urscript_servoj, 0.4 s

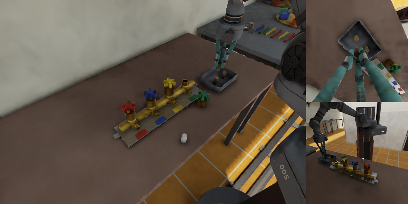R joints 71 16 53 84 -14 50 -146, 129 -585 93, -1 0 -100, -72 70 0, 18. Torso joints 816. Base. Camera 364 92 552, 10 -67 -74, -99 -9 -6
servoj([1.2449, 0.2786, 0.9335, 1.4613, -0.2358, 0.8672, -2.5440])
rq_move(219)
set_torso([0.816])
set_base([0.000, 0.000, 0.0000])

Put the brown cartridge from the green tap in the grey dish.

servoj([1.2420, 0.2839, 1.0190, 1.4435, -0.2137, 0.7875, -2.5232])
rq_move(255)
set_base([0.000, 0.000, 0.0001])
